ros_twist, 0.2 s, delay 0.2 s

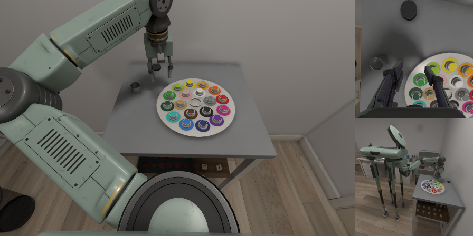R 703 72 878, 11 3 -99, 18 -98 -1, 52. Base. Head 1 53. Camera 230 1 1225, 60 1 -80, 2 -100 0

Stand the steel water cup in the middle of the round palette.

twist: {linear: {x: -0.026, y: 0.173, z: -0.003}, angular: {x: -0.02, y: 0.18, z: -0.30}}
gripper: {position: 0.052}
cmd_vel: {linear: {x: 0.000, y: 0.000}, angular: {z: 0.00}}
head: {pan: 0.00, tilt: 0.00}
